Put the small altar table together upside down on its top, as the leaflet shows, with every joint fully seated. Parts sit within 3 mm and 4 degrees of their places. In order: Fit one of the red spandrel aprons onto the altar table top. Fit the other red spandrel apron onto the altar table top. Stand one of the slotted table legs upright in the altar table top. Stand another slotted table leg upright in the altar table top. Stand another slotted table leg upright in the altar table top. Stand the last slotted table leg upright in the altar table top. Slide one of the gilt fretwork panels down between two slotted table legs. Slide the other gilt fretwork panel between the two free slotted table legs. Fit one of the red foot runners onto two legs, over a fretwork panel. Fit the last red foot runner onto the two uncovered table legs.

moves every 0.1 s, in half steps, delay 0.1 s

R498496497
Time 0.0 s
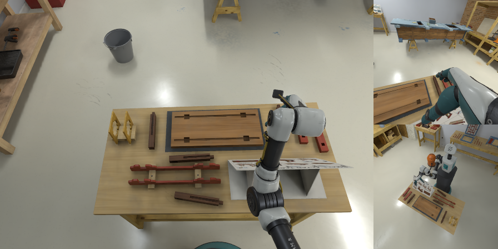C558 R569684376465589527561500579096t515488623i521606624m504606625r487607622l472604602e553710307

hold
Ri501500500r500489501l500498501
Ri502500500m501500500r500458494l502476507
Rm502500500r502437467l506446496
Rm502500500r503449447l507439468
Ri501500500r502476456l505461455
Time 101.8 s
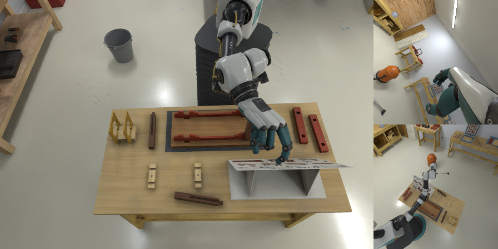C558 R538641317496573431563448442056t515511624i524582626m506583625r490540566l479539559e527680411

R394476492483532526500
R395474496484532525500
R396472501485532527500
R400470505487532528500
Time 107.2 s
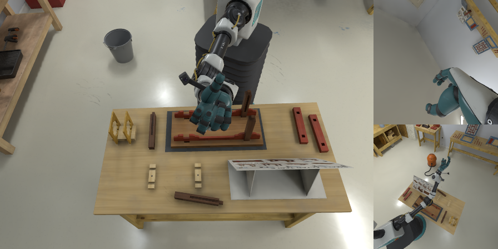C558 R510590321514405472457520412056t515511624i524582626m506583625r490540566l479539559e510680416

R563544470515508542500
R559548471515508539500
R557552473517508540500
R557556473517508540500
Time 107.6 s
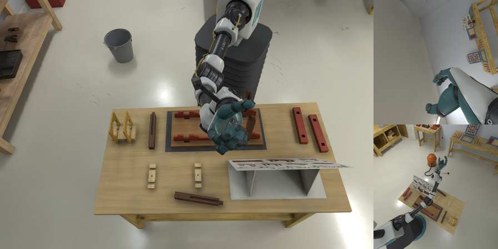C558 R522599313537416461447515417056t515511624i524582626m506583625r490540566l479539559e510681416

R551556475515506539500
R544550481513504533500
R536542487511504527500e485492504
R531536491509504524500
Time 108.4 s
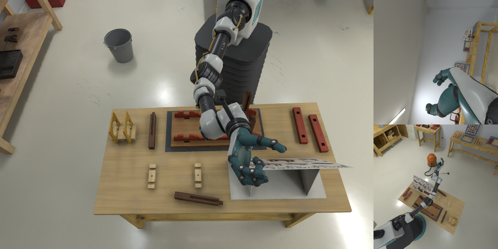C558 R539622302564447445436503423056t515511624i524582626m506583625r490540566l479539559e509681416

R509508505
hold
hold
hold
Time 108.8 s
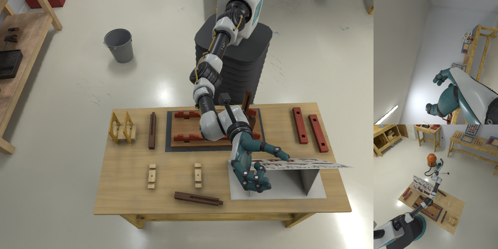C558 R540624301566451443436502424056t515511624i524582626m506583625r490540566l479539559e509681416

hold
R509500505507500505500
R514504502514500512500
R522510498523498520500
R524512501527496525500
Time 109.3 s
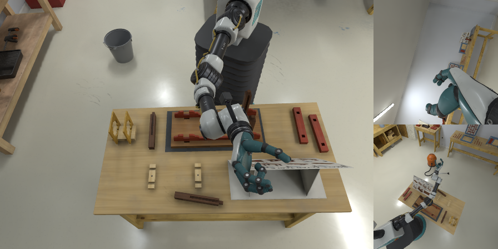C558 R541626300568457441436504424056t515511624i524582626m506583625r490540566l479539559e510681416

R525518503529496528500
R521524504531496529500
R517536502531498529500
R514548499531498529500
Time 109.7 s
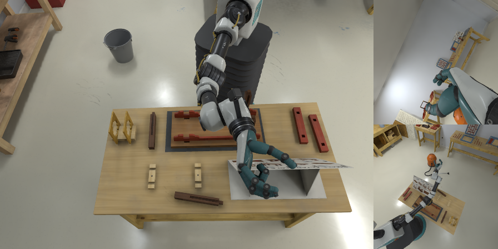C558 R546632299576486436437508423056t515511624i524582626m506583625r490540566l479539559e513680415

R509562495529500530500
R506576495529502533500
R501592492526502536500
R497600492524502534500
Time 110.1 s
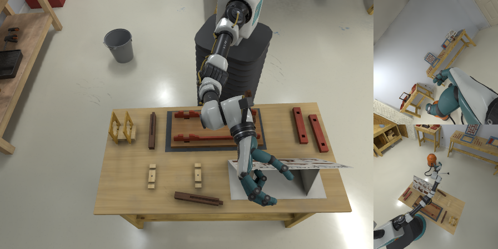C558 R547646297576512436435509425056t515511624i524582626m506583625r490540566l479539559e514680414

R489606493524504534500
R485606497523504535500
R480604500524504537500
R477602503524504537500
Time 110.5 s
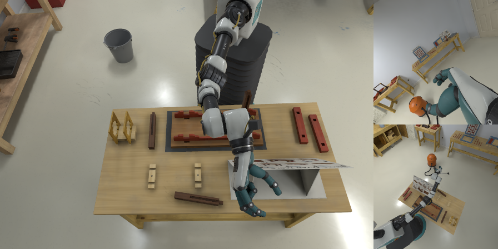C558 R544671295567542439431504428056t515511624i524582626m506583625r490540566l479539559e513682415

R472600507524504534500
R467602510524504534500
R463600514523502535500
R461600515523500535500
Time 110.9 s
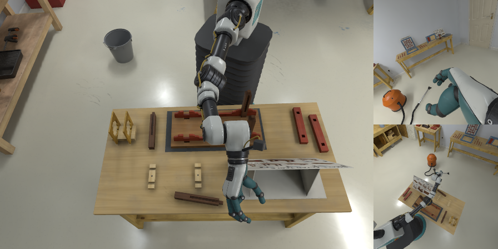C558 R538689295555563445429500429056t515511624i524582626m506583625r490540566l479539559e513683415

R458602518523498538500
R458602518521498537500
R455602520520496538500
R453600522521494537500
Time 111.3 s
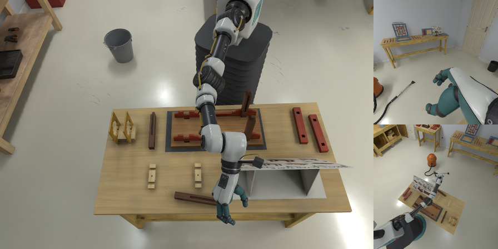C558 R530711298537582456431493428056t515511624i524582626m506583625r490540566l479539559e512685415

R449598525521492537500
R447598529521492537500
R439594533521492537500
R437590537521492537500
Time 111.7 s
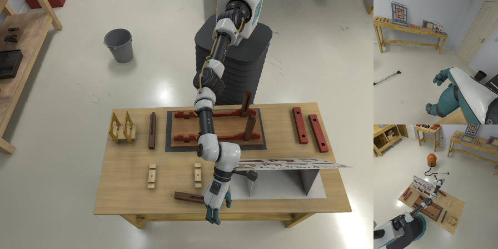C558 R517733303515595472438486422056t515511624i524582626m506583625r490540566l479539559e511690416

R431584539522492534500
R428578541522492534500
R425572544522492534500
R423570548523490535500
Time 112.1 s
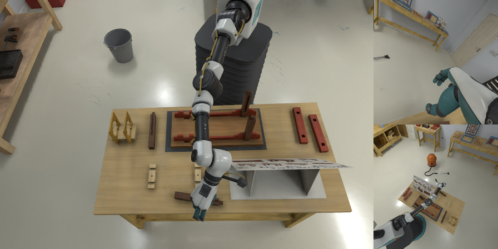C558 R504748309496599485445485418056t515511624i524582626m506583625r490540566l479539559e511692416

R426564548523488535500
R434556549523484533500
R449550548522480531500
R463544544521478527500
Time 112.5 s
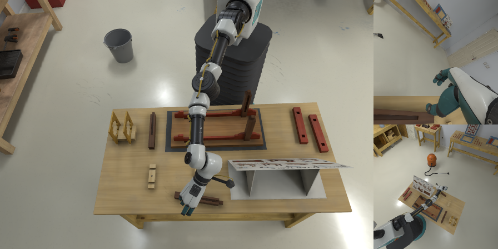C558 R489761317474597499457487411056t515511624i524582626m506583625r490540566l479539559e509696418

R483542539520474522500
R497540538519472518500
R507534535517474515500
R511528530514480512500
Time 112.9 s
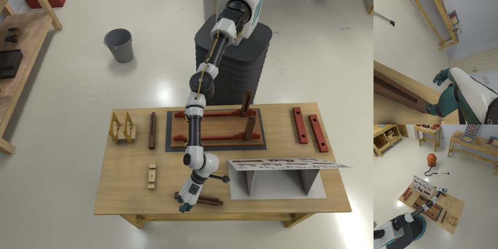C558 R485770324460591505474494403056t515511624i524582626m506583625r490540566l479539559e505698420

R516524523511486507500
R516520520507490502500
R513510513
hold
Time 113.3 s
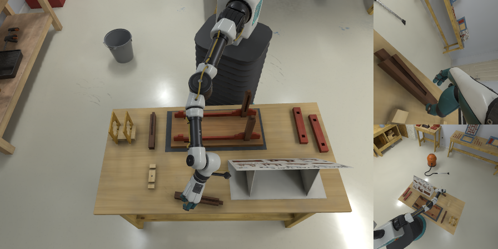C558 R488776327455589507484500401056t515511624i524582626m506583625r490540566l479539559e504700421

hold
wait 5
R501494507
R502494509
hold
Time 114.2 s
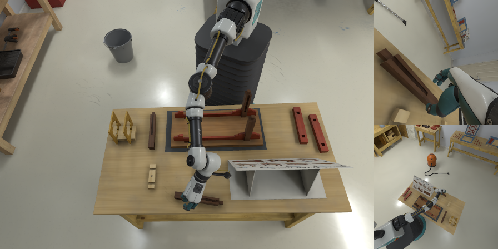C558 R488776327456589507484500401056t515511624i524582626m506583625r490540566l479539559e504700421

R502494509
hold
hold
hold
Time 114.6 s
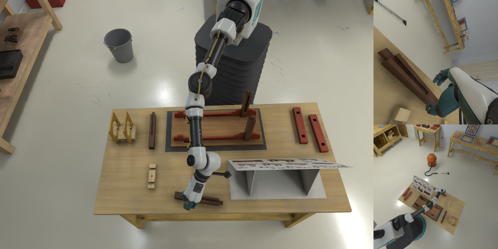C558 R488776328456589507484500401056t515511624i524582626m506583625r490540566l479539559e503699421

R513504507t500512500i500488500m500488500
R526516507
R532526508501500502500t500511500i500488500m500488500
R529524508t500511500i500487500m500488500
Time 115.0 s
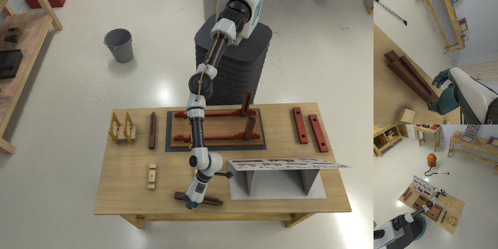C558 R491779328456589507484500401036t515521625i524572626m506572625r490540566l479539559e504701421

R525518509t500510500i500494500m500493500
R519512508t500506500i500493500m500494500
Rt501506498i499495498m500497498
Rt503516495i498490497m500492497r500500498l500501498
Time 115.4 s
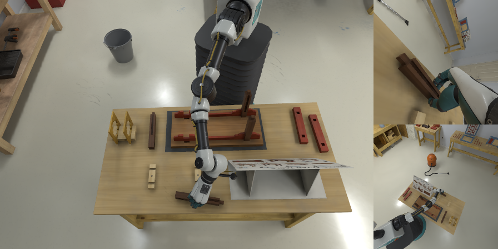C558 R495783328455589508484500401024t514526625i524565626m506565626r490540566l479539559e507706421

Rt504527490i498486495m499488494r500500497l501500497
Rt504529490i498485495m499488495l501500497
Rt505529490i498484495m499486495r500500497l501501497
Rr500500497l501500497
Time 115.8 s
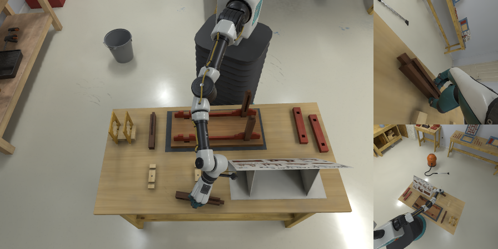C558 R495783328455589508484501401022t514527624i524564626m506564625r490540562l479539556e507706421

Rl500500498
Rt505529489m500487494r500500497l500500498
hold
hold
Rr500501498l501498501
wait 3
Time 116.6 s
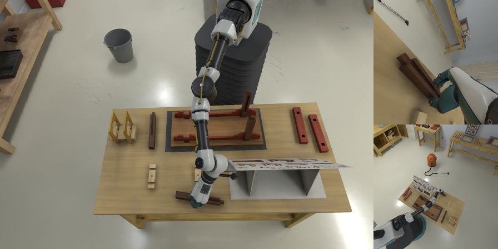C558 R495783328455589508484500401022t514527624i524564626m507564625r490541558l479538554e507706421

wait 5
R494488505
R484480505
R477474503498500501500
R477470503498502501500
R475462497494508502500
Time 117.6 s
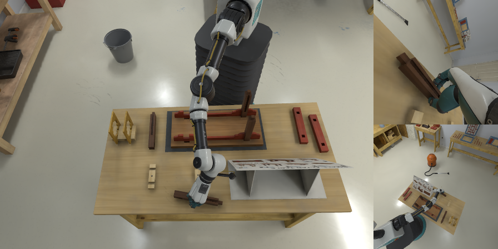C558 R492781328455589508484500401022t515527624i524564626m507564625r490541558l479538554e506704421

R468450492492514503500
R458434485489520506500
R454420480487526506500
R467418480482532499500
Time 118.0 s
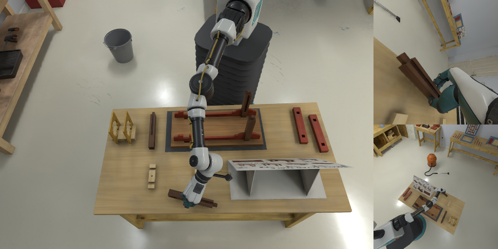C558 R485771325453588507474494404022t515527624i524564626m507564625r490541558l479538554e506699420

R490424480478532492500
R525436477478526482500
R556448474479518476500
R582454471476510470500
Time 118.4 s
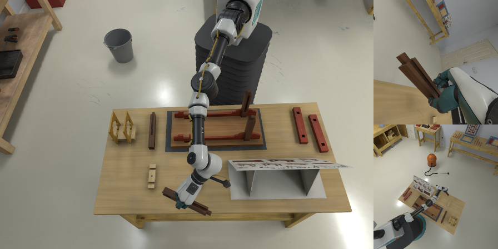C558 R485758319462592504455485412022t515527624i524564626m507564625r490541558l479538554e510695417

R592456471478506469500
R595450471478504466500
R597446472479502463500
R593440473478502466500
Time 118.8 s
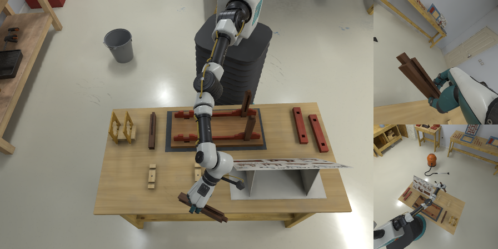C558 R503751312482598491448483417022t515527624i524564626m507564625r490541558l479538554e512694416

R590434475478502466500
R587430477480502465500
R584426480480502465500
R572430484484502470500
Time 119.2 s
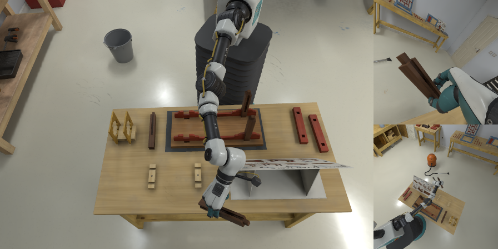C558 R519740306502598479443484419022t515527624i524564626m507564625r490541558l479538554e514693416

R561434487486502473500
R545446492488502479500
R535456496491502482500
R521470501
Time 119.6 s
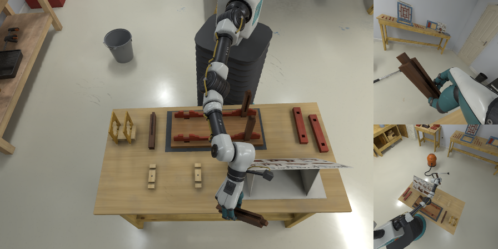C558 R532728302520593470439487422022t515527624i524564626m507564625r490541558l479538554e517692414

R508484504496500495500
hold
hold
hold
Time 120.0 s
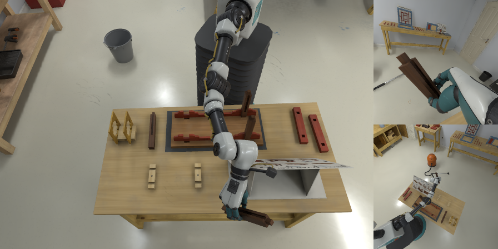C558 R535725301524591467438488422022t515527624i524564626m507564625r490541558l479538554e517691414

hold
hold
R499498506
hold
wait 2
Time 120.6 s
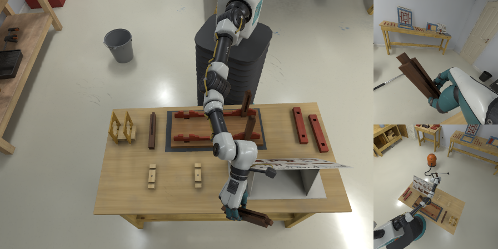C558 R535725301524591467438488422022t515527624i524564626m507564625r490541558l479538554e517691414

hold
B501503495
B504509487
B507516477
B510523467
B512529457
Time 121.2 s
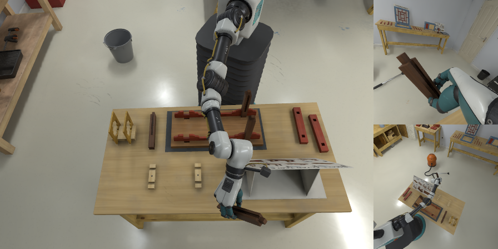C558 R530726303523591467436488424022t515527624i524564626m507564625r490541558l479538554e516691418

B515534449
R499496508 B518539440
B521543434
B523548427
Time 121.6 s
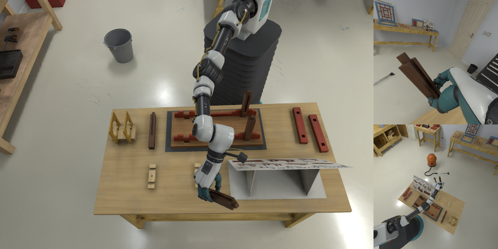C558 R510725318518591463426488434022t515527624i524564626m507564625r490541558l479538554e511691433

B525551423
B526553419
B527554417
B527556415
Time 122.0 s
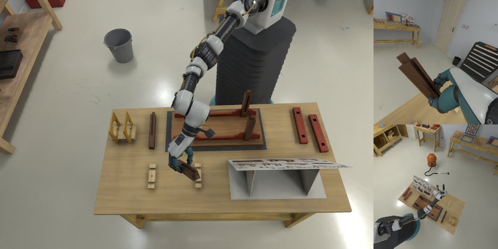C558 R479725351508591460412488455022t515527624i524564626m507564625r490541558l479538554e509691465

B527556415
B527555415
B527554417
B525552421
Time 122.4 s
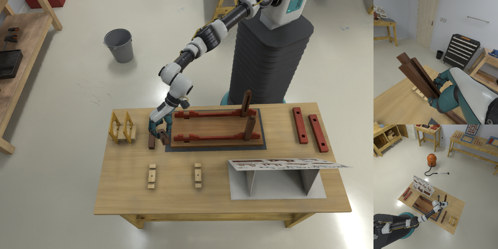C558 R460725384500591459404488474022t515527624i524564626m507564625r490541558l479538554e513691485

B524549425
B521545431
B519541438
R501498502 B516536446
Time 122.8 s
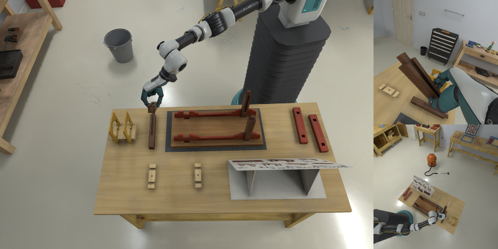C558 R449725420491591460401488496022t515527624i524564626m507564625r490541558l479538554e522691508

B514530454
B511524463
B508517473
B505511483
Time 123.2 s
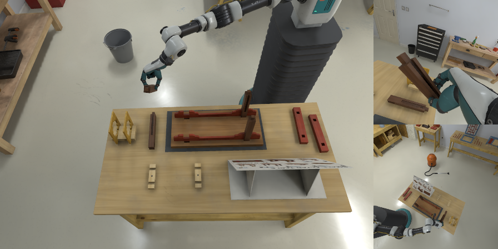C558 R445725444485591462401488509022t515527624i524564626m507564625r490541558l479538554e530691521

hold
hold
hold
hold
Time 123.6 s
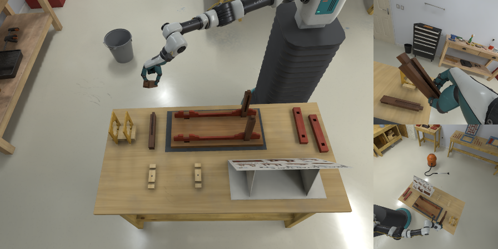C558 R445725449484591462401488512022t515527624i524564626m507564625r490541558l479538554e532691523

hold
hold
hold
hold
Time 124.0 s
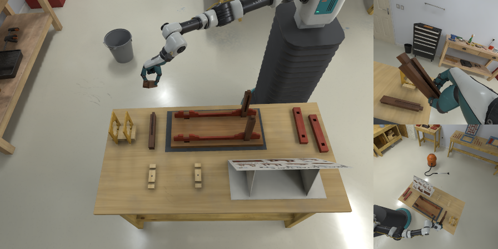C558 R445725449484591463401488512022t515527624i524564626m507564625r490541558l479538554e532691524

hold
R505500503
R507512502e501518494
R507530502e501536494
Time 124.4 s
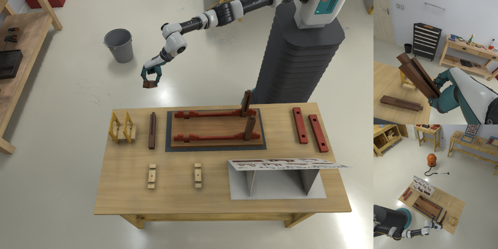C558 R445726449484591462401488512022t515527624i524564626m507564625r490541558l479538554e532691524

R505550503e499552493
R504556502e499554496
R504556502500500500500e499552496
R505548503e499548496
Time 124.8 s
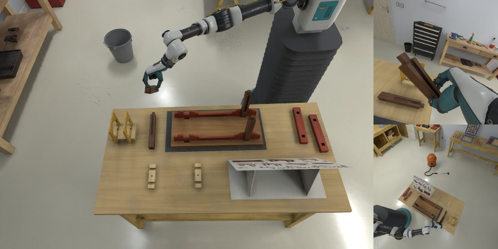C558 R445736449484591463401488512022t515527624i524564626m507564625r490541558l479538554e532699524

R505540503e498544497
R504536505e497542500
R504532505e497540500
R504518505e496532501
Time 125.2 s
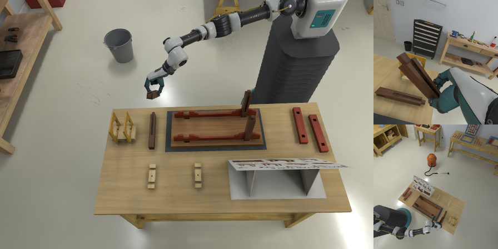C558 R445746449484592463401488512022t515527624i524564626m507564625r490541558l479538554e531708524

R505500503
hold
hold
hold
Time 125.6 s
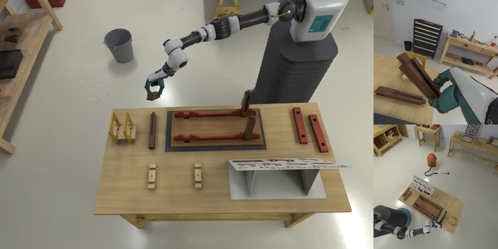C558 R445747449484592463401488512022t515527624i524564626m507564625r490541558l479538554e531712525

hold
R519492488490498500500
R534482468482496499500
R550470448473494501500
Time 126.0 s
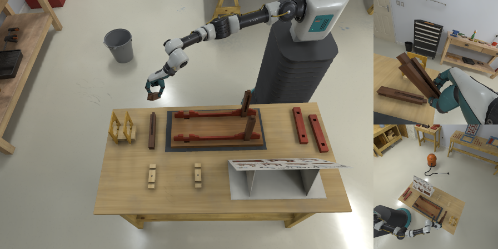C558 R446746447485590460401489512022t515527624i524564626m507564625r490541558l479538554e530712525

R559466436467492500500
R567468427464490500500
R572470423463490496500
R575472423463490496500
